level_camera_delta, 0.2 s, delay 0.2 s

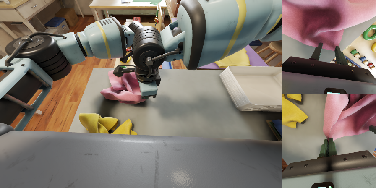R 16 341 195, 0 100 -1, -16 1 99, 4. L -7 407 388, 2 100 0, -40 1 92, 40. Base. Camera 428, 0 86 51, 100 0 0

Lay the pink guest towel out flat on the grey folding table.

R500500500500500500497 L500507499 B500500500
